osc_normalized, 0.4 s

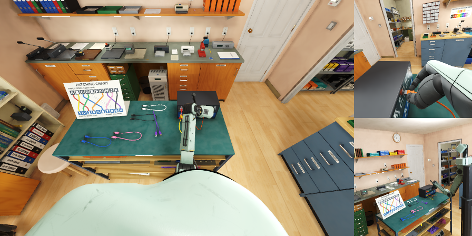R 720 157 1002, 57 28 -77, 38 -92 -5, 1, tips 20 40 148, 22 68 150, 8 54 76, -13 52 67. Base. Head 30 52. Camera 93 37 1677, 53 31 -79, 50 -87 0

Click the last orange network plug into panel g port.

[0.001, -0.001, 0.001, 0.000, 0.000, 0.000, 1.00, 0.000, 0.000, 0.000, 0.000, 0.000, 0.000, 0.000, 0.000, 0.000, 0.000, 0.000, 0.000, 0.000, 0.000, 0.000, 0.000, 0.000]
